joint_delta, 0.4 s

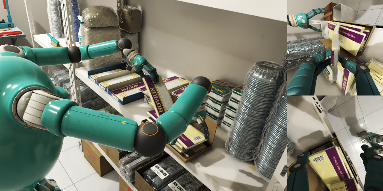R joints 67 76 -40 81 86 -100 -135, 512 -434 969, 0 1 -100, -91 42 0, 126, tips 0 -75 146, 12 74 146, -12 74 146. L joints 87 31 -47 79 90 -58 -27, 579 -119 1070, 20 -78 -59, 0 60 -80, 9, tips 0 13 145, 12 -14 148, -12 -11 147. Torso joints 463. Base. Camera -99 -860 1564, 56 67 -50, 78 -62 5

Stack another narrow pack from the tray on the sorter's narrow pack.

R500501501501500500501500t500500500i500500501m500500500 L587575489634452442736491t500492497i500509496m500508497 B500500500
